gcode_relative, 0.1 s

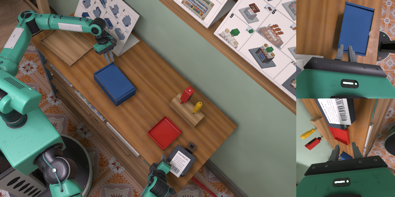R 457 -466 129, 59 42 -69, -74 -6 -67, 41. L 612 128 137, 1 -49 -87, -100 0 -1, 16. Base. Camera 79 -548 1446, 37 25 -89, 75 -65 13

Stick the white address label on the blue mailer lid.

T1 G91 G1 X-1.9 Y-24.5 Z-3.7 A0.5 B-3.2 C2.0 S40.8
T2 G91 G1 X1.1 Y0.6 Z0.2 A-0.3 B0.0 C-0.1 S15.7
